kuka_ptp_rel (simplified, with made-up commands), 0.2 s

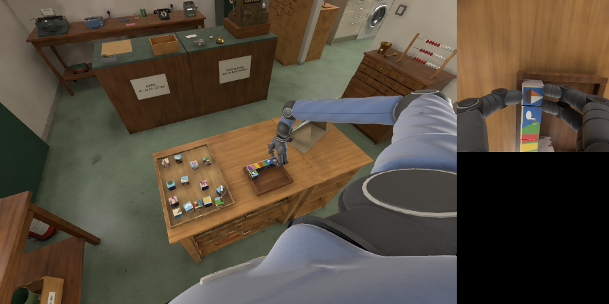R joints 50 70 -79 92 -63 -13 -67, 599 -614 54, -1 0 -100, -99 11 1, 32, tips 0 -29 159, 15 26 160, -15 25 160. Torso joints 907. Base. Head -28 50. Camera 123 -47 958, 56 -30 -77, -47 -88 0

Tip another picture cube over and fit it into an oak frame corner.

GRIP(33.3)
SET_thumb({thumb_x 0.0, thumb_y -9.0, thumb_z 3.2})
SET_index({index_x 0.0, index_y 6.9, index_z 2.1})
SET_middle({middle_x 0.0, middle_y 7.8, middle_z 2.3})
